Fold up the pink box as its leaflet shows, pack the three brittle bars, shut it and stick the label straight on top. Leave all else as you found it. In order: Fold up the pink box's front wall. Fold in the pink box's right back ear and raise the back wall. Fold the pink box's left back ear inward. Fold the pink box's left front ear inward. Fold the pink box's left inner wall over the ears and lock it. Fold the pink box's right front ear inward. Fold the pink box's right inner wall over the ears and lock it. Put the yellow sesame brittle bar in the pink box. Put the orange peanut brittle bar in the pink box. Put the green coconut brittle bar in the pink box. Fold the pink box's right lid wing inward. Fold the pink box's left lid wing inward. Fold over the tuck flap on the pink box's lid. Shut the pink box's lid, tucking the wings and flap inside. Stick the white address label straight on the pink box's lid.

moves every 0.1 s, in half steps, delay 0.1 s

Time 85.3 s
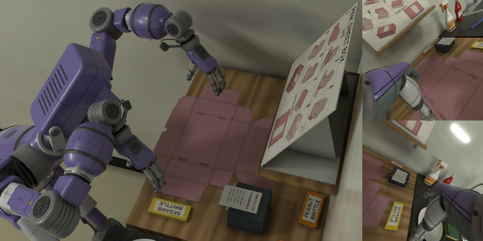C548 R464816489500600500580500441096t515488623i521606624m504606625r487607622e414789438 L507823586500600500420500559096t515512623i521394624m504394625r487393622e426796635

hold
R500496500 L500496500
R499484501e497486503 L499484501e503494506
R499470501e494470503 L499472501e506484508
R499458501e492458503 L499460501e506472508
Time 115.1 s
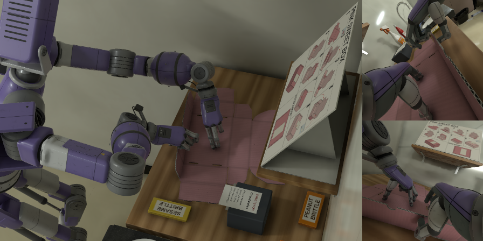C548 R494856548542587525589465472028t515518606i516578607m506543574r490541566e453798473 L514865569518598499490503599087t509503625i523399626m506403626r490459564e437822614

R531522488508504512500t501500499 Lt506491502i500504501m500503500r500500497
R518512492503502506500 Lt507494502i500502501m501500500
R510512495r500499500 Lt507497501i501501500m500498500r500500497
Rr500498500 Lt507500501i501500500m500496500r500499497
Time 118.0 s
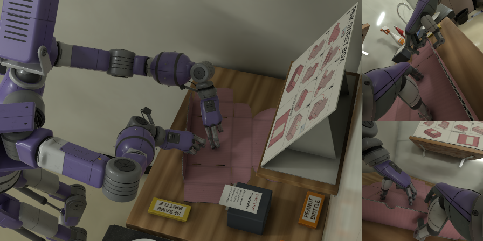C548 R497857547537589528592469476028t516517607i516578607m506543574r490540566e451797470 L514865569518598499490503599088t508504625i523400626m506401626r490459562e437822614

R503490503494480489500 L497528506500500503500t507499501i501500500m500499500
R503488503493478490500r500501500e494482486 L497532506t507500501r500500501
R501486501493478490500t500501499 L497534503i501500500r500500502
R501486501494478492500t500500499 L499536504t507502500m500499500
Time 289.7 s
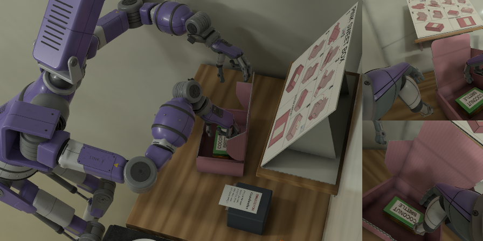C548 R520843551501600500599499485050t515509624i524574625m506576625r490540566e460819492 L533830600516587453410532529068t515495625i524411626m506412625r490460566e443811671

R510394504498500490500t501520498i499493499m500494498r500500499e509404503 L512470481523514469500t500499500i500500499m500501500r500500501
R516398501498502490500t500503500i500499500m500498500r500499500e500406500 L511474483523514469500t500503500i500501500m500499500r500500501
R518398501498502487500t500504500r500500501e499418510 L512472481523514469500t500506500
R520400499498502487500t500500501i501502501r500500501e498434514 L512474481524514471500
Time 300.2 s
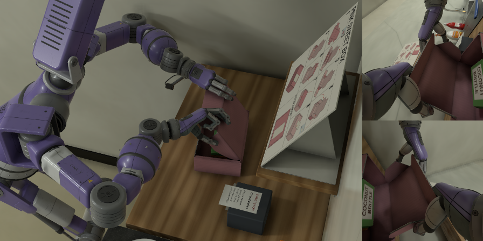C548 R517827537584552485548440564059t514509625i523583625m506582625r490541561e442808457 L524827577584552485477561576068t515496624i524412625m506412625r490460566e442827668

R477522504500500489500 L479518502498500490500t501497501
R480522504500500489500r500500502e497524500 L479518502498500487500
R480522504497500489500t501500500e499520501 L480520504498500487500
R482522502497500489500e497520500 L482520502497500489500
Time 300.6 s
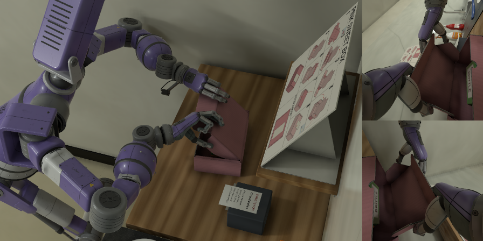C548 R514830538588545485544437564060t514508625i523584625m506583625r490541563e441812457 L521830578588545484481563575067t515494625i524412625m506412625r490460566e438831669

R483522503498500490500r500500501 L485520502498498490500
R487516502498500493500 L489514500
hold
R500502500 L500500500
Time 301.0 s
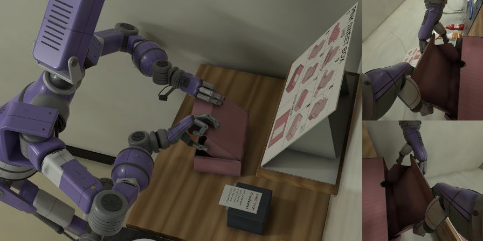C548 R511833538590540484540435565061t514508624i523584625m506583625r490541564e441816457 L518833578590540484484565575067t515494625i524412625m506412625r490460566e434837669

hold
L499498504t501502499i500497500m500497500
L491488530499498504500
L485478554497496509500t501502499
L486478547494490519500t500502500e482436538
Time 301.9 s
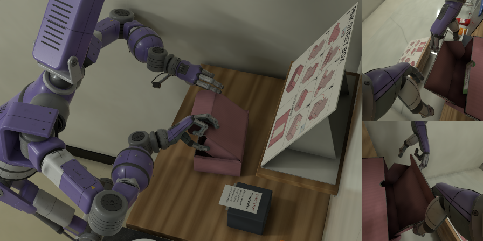C548 R511833538590540484540435565061t514508624i523584625m506583625r490541564e441816457 L515829587583555491465564569073t516497624i524409625m506409625r490460566e432825675

L500488506494482533500
L503488506494482533500
L503486506493480531500
L502486504493480531500
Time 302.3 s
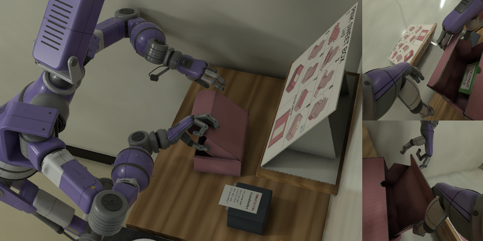C548 R511833538590540484540435565061t514508624i523584625m506583625r490541564e441816457 L515827589566575499439554559073t515497624i524409625m506409625r490460566e441823671

L502488504493480531500
L503488506494480533500
L504490504494482533500
L504488504493482531500
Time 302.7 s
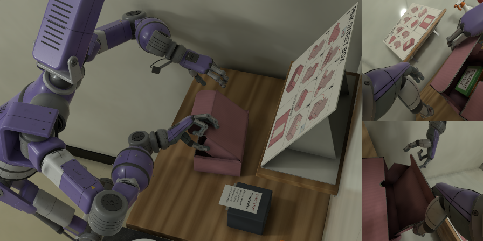C548 R511833538590540484540435565061t514508624i523584625m506583625r490541564e441816457 L515825591547588503421540546073t515497624i524409625m506409625r490460566e449821665

L504488504493480531500e536480473
L504488504494480533500
L503490503494482533500
L503490497493482531500
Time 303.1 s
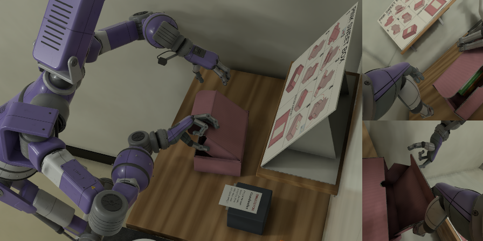C548 R511833538590540484540435565061t514508624i523584625m506583625r490541564e441816457 L515823591527596504409524534073t515497624i524409625m506409625r490460566e455818660

L501492493493480531500
L497492470494484527500
L492494447497488521500
L487496423e540470442
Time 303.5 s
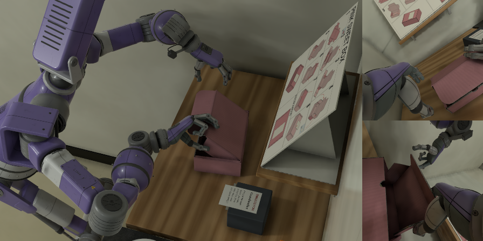C548 R511833538590540484540435565061t514507624i523584625m506583625r490541564e441816457 L514821589505600500402505521073t515497624i524409625m506409625r490460566e462815652

L484500411500498503500e532460451
L487510423e524470459
L494520442e517488467
L502526466
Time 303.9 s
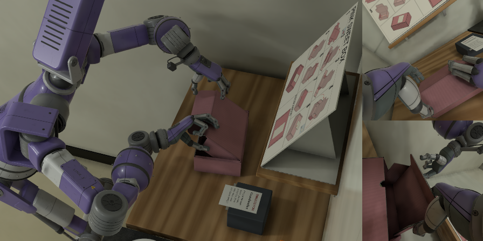C548 R511834538590540484540435565061t514507624i523584625m506583625r490541564e441816457 L511822571500600500402500518073t515497624i524409625m506409625r490460566e470808640

L504524481
L503518491
hold
hold
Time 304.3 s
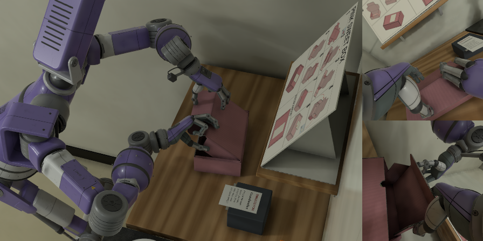C548 R511834538590540484540435565061t514507624i523584625m506583625r490541564e441816457 L511826567500600500402500518073t515497624i524409625m506409625r490460566e470810638

hold
R479490470503500506500i500499500 L495502490t501493500i500506500m500505500
R462480441505500513500t499500500i499500500 L492504479
R469482433508498521500t500498500i500501500m500501500e431458439 L489504471i500506500m500505500
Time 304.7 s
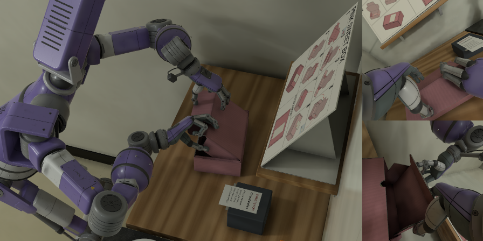C548 R508832535589543485542436564060t514508624i523583625m506583625r490541564e435814451 L511827566500600500402500519067t515494624i524412625m506412625r490460566e471810637

R491492442514494529500t500494500i500507500m500507500r500500501 L489504471t500498500i500501500m500501500
R508500453515494533500t501495500i501507500m500508500 L491506475t500491500i500505500m500504499r500500499
R517504458514494535500t501497500r500499501 L489508474t501483499i500508500m500508499r500500497
R527504465516494536500r500499501 L490506472t502479498i499511500m500510499
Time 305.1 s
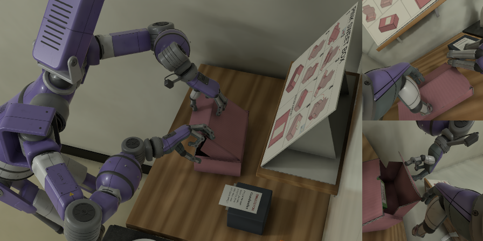C548 R506832523579561492553440560071t514503625i523590625m506589625r490541565e423806443 L508828560500600500402500519056t515488624i524418625m506416625r490460566e473810632

R536506473517494535500 L490504472t500505501i500498501m501499501r500500501
R544508478517494535500 L490506472t500514501i500494500e508492477
R548510484516492536500e517452511 L489506474t499519501i501493500m501494501e506488481
R548510484516492536500e523442519 Lt500512499i501496499m500498500e503490491
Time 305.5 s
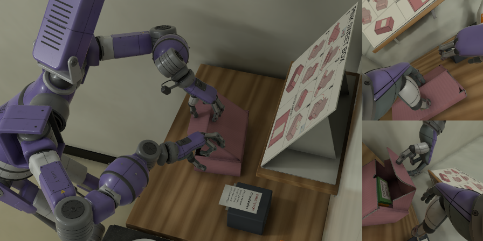C548 R513834518561579504564448557073t515503625i524590625m506591625r490540566e424798443 L506829554500600500402500518055t515487625i523417626m507417625r490460566e474809628

R548508484515494533500 L497500494
R538508489512496528500 Lt501500500i500499500
R527506492511496521500 Lt500489500i499504500m500504499r500500499
R522504491508498518500 Lt500488500r500500498
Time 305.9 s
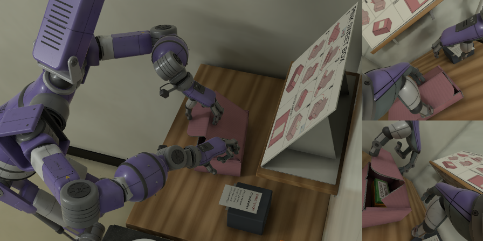C548 R521836516543589513571457555073t515503625i524590625m506591625r490540566e428789447 L506829553500600500402500518065t515495624i524415625m506416625r490460566e474808628

R524504489506498517500e521462528 Lr500500497
R534508490509498519500e526512516 Lt501489500i500503500
R542518490511496526500 Lt501488500m500505500r500500497
R537536504512494525500 Lt501487499i500504500
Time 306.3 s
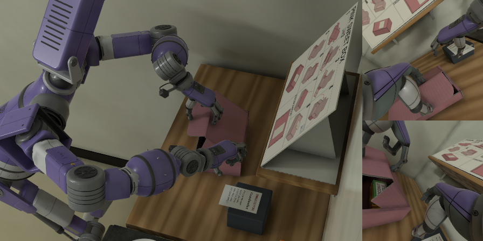C548 R526837514531593519576464554073t515503625i524590625m506591625r490540566e433783452 L505828553500600500402500519060t515492624i523417625m507415625r490460563e474809627

R527564530509496517500 Lt501486499i500505500m500506499r500500497
R519582545505498510500 Lt501485499m500507499
R513584550e537530534 Lr500499497
R507568542e528518529 Lt501486499m499506499
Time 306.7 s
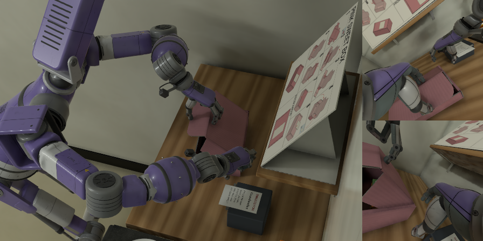C548 R532849519517595526579471555073t515503625i524590625m506591625r490540566e442796458 L505828553500600500402500519060t515491624i524417625m507415625r490460560e474808628

R502538524e513508515 Lt500487499i500503500r500499498
R502516507e507506507 Lt500488499r500499498
R501506501e503502503 Lt500489500m500505500
Lm500504500r500499499
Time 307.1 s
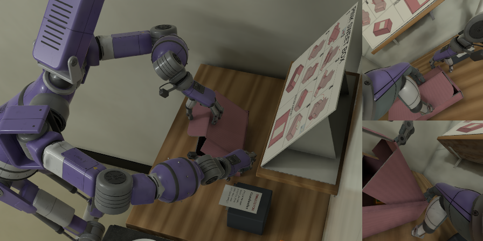C548 R533859525517595526579471555073t515503625i524590625m506591625r490540566e446799462 L505828553501600500402501519060t515491624i524417625m506416625r490458557e474808628

Lt501490500i500502500r500499499
Lt501488499i500503500m500505500
R499500501 L500506500498500496500t501484498i499505500m500507499
R494500503 L500510500497500486500t501483498i499506500
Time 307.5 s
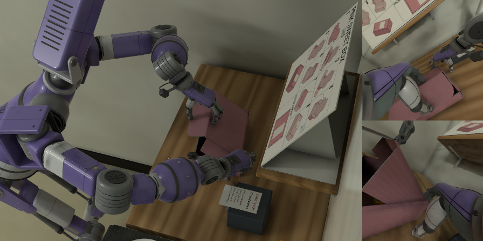C548 R533859525517595526579471554073t515503625i524590625m506591625r490540566e446798462 L505828553502600499402502518060t515491624i524418625m506416625r490457556e474809628

R492500506 L500514500496500480500t501484499
R490500507 L500514500496500477500t501486499i500504500m500505500
R493502507 L501518501496500475500t501489499i500502500m500504500
R495500506 L501524501495500468500t500492500i500501500m500502500
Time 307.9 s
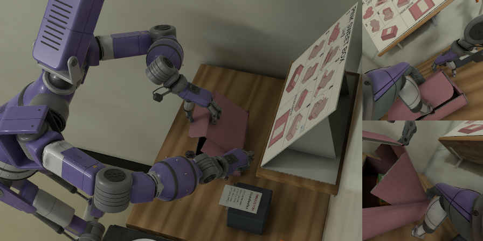C548 R531859526517595526579471554073t515503625i524590625m506591625r490540566e446796462 L506830553519598496404519518058t515491624i523418625m506417625r490457556e473812631

R494502503 L504528501495498468500t500494500i501500500m500501500r500500501
L508532500495500473500t500495500i500499500m500499500r500501502
Ri501499501 L513532498498500485500t500496500i500499500r500501504e493518513
Ri501498501 L515528498r500501504
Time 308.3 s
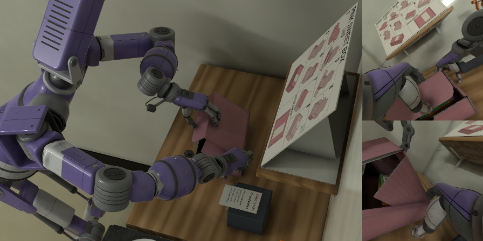C548 R531859527517595526579471554074t515503624i523592625m506591625r490540566e446796462 L507836552537593493409538517059t515491624i524417625m507417625r490458558e471817634

L520524499502500504500t500493500i500501500m500501500
Ri502497501 L521522498502500510500t500491500i500503500m500502500r500501500
Ri502496501 L520520499500500511500r500500499
L515518498500500508500
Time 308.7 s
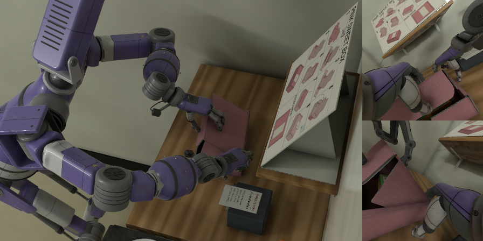C548 R531859527517595526579471554074t515503624i523593626m506591625r490540566e446796462 L510839552534594494408535517059t515491625i524417625m507417624r490459560e471818634

L511518500503500506500i500502500
Ri502495500 L506518500m500503500r500500501
L501518501502500504500
L499516501
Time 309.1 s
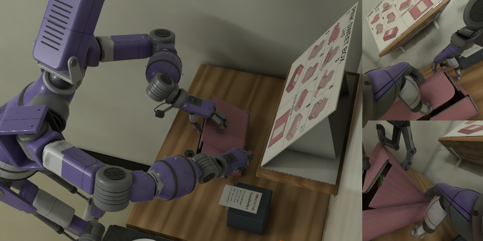C548 R531859527517595526579471554073t515503624i524591625m506591625r490540566e446796462 L512841552531595494407532518058t515491625i524418625m507417624r490458560e471819633

L497514503500500506500
Ri501496500 L497514503502500507500r500500499
L499514501502500510500
L499514501503500511500r500500498
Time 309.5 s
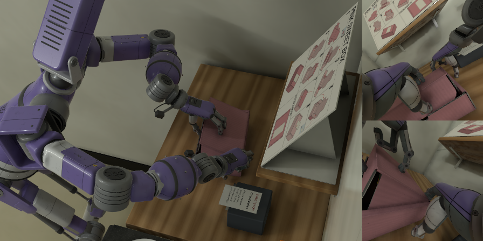C548 R531859527517595526579471554073t515503624i524591625m506591625r490540566e446796462 L511843552529596494406529518057t515490625i524418625m507417624r490458560e471819634

L499512501t501493500m500502501
Lt500495500i500500501m500501501
Lt500497500i500499501m500500501r500500501
L501506501500498503500t500498500i500499500
Lt500499500i500499500r500501502
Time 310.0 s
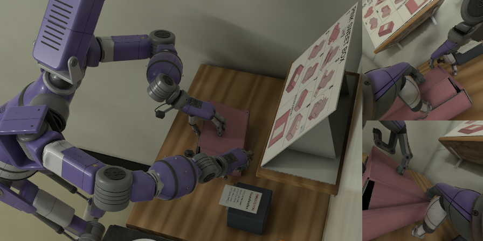C548 R531859527517595526579471554073t515503624i524590625m506591625r490540566e446796462 L510844552526597495405526518056t515489625i524418626m507417625r490458559e471819633

Lr500501502
L499506501502500504500t500499500i500498500m500499501r500501502
Ri501497501 L493508502502500507500t500503500i500495500m500496501r500500503
L490508502502500510500t500508500i500491500m500492501r500500504
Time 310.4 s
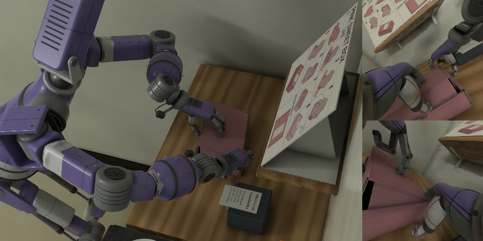C548 R531859527517595526579471554072t515503624i524590625m506591625r490540566e446796462 L510844552524597496405525518059t515490625i524416626m507415625r490459561e471819633

L487510502502502513500t500510500i500491500m500492500r500500504
R504498493 L486512503502502515500i500493500m499494500
R515494478 L486514503503500517500
R517484467i500499500 L487514502505500515500
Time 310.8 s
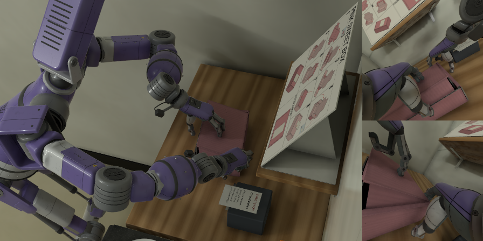C548 R531859526517595526579471554072t515503624i524589626m506591625r490540566e446796462 L507845552518598496403518518078t515499625i524406626m507405625r490459565e471819633

R510470466i499502500 L490516502503500514500i500500499e501496499
R502460472 L492518503502500510500m500504500
R498456476i499503500 L494518503i500501500m500506501
R498466479 L496520502i500501500m500507500
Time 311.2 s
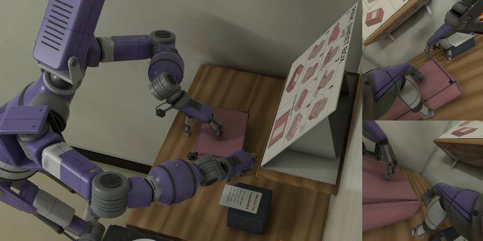C548 R533853520517595526579471555072t515503624i524589626m506591625r490540566e444798459 L505848553510599498402510519082t515500625i524405625m506402625r490459566e471819633

L499518501
L500514500i500501500m500506500
hold
L499510501m500505501
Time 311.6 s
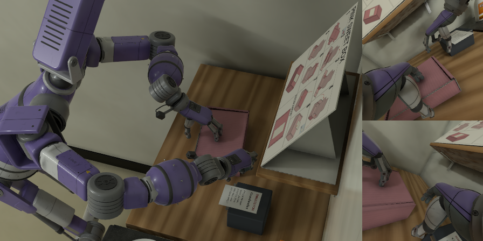C548 R532849517517595526579471555073t515503624i523591626m506591625r490540566e442797457 L505850553510599498402510519079t515500625i524406625m506405624r490459566e471820633

Lm500505501
R500500500 Lm500506501
hold
Re498520496 Lm500506502
Re494540492
Re497544494
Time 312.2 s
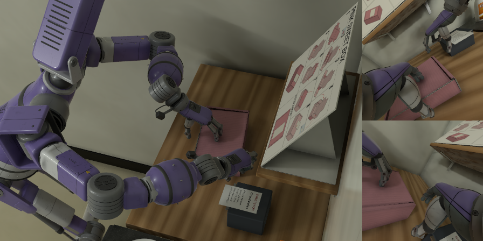C548 R532849517517595526579471555073t515503624i523591626m506591625r490540566e441801456 L505850553511599498402511519079t515500625i524406625m506406625r490459566e471821633

R501500501e497548497 Lm500506501
Re496552499 Lm500506501
Re496552502
Re496550504
